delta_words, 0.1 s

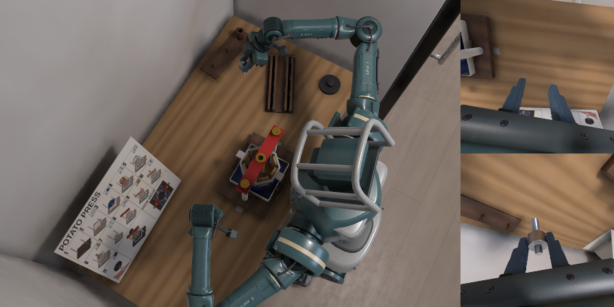R 12 1412 847, -43 90 -7, 15 0 -99, 31. L -104 1394 249, 1 100 -1, -63 0 -78, 39. Base. Camera 1607, -3 94 34, 100 3 0

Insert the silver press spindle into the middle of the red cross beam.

R right 5 up 15 near 61 ccw 23 close 5 L right 0 B500500500
